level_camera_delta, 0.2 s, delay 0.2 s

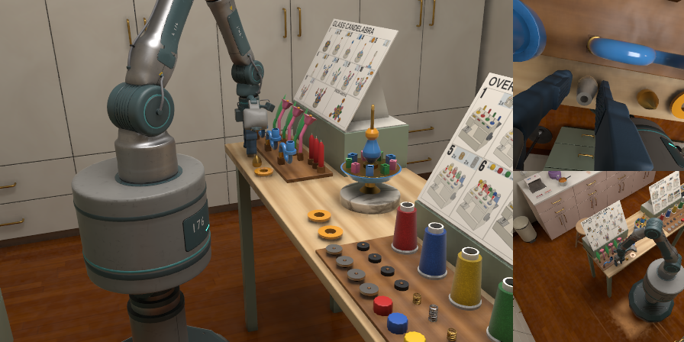R -41 543 1601, 0 100 0, 16 0 -99, 39. Base. Camera 1330, -2 36 93, 100 5 0

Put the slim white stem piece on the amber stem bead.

R499511502500500500481
